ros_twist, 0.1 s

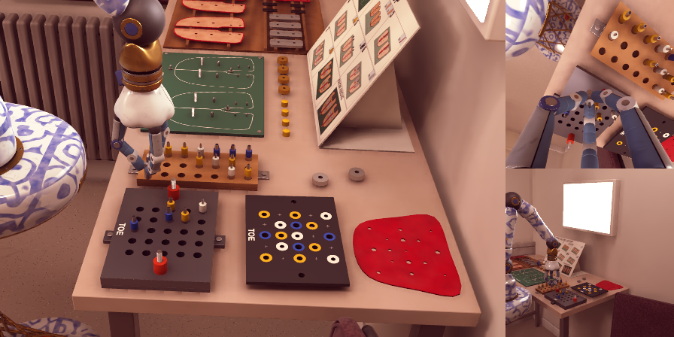R 356 -22 90, 0 1 -100, 100 2 0, 7, tips 0 -12 146, 10 5 146, -10 5 146. Base. Camera 513 -882 702, 1 81 -58, 100 1 4

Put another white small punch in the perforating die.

twist: {linear: {x: 0.036, y: -0.164, z: -0.027}, angular: {x: -0.02, y: -0.03, z: 0.54}}
gripper: {position: 0.000}
thumb: {thumb_x: 0.000, thumb_y: 0.000, thumb_z: 0.000}
index: {index_x: 0.000, index_y: 0.000, index_z: 0.000}
middle: {middle_x: 0.000, middle_y: 0.000, middle_z: 0.000}
cmd_vel: {linear: {x: 0.000, y: 0.000}, angular: {z: 0.00}}
